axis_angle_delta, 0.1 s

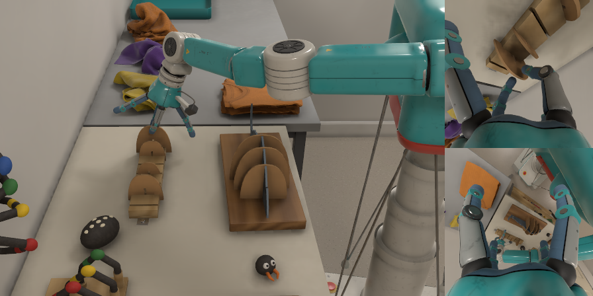R 248 -80 440, 0 0 -100, 0 100 0, 126, tips 0 -73 123, 72 0 123, 0 72 123, -72 0 123. L 676 111 82, 36 8 -93, -20 98 0, 17, tips 0 15 123, 96 0 108, 0 -15 123, -94 0 111. Camera 333 1101 682, 15 -83 -54, -98 -18 1

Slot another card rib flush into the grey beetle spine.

right position: 0.0 0.0 0.0
left position: -0.1 0.0 -0.6; rotation: -0.26 -0.93 0.27 0.2; gripper: 1.7; thumb: 0.0 -0.1 0.0; index: 0.0 0.0 0.1; middle: 0.0 0.1 0.0; ring: -0.3 0.0 -0.3
